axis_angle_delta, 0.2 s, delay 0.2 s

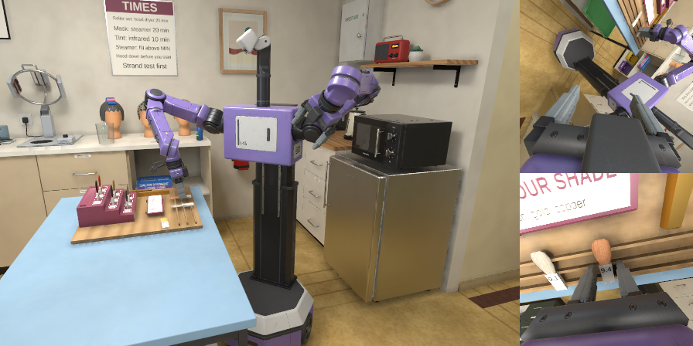R 360 -238 41, -12 13 -98, -75 -66 1, 37. L 450 324 357, -39 -58 -72, -19 -71 67, 94. Base. Camera 1437 611 516, -88 -40 -27, -41 91 1

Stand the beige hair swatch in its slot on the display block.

right position: 0.0 0.0 -0.2; rotation: 0.24 -0.96 -0.13 0.1; gripper: 0.0
left position: 0.0 0.0 0.0
base: 0.0 0.0 0.0
